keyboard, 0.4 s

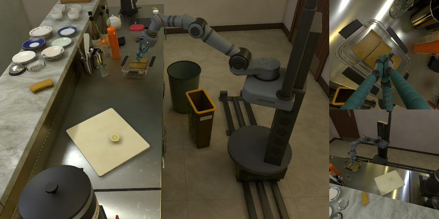R -220 945 1583, -50 86 8, -85 -51 14, 2. Base. Camera 1807, -4 66 75, 100 5 0

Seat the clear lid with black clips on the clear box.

> d18 r33 s5 k1 q9 j6 z34
